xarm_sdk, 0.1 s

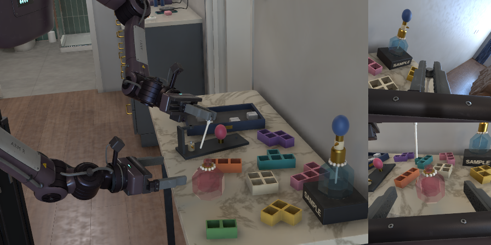R 470 -76 106, 74 65 -17, 66 -75 1, 110. L 551 31 210, 86 -51 -8, -46 -83 31, 11. Base. Camera 756 -1039 657, -22 89 -39, 97 22 -5
right.set_servo_cartesian([469.8, -75.6, 105.6, 178.2, -80.1, 43.3])
right.set_gripper_position(850)
left.set_servo_cartesian([550.8, 30.8, 209.7, 104.6, -71.4, 45.6])
left.set_gripper_position(88)
base.move(0.0, 0.0, 0.0)

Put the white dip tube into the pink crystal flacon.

right.set_servo_cartesian([469.7, -75.7, 105.7, 178.0, -80.1, 43.6])
left.set_servo_cartesian([546.1, 12.3, 213.0, 59.8, -83.9, 82.7])
left.set_gripper_position(1)
base.move(0.0, -0.1, 0.0)
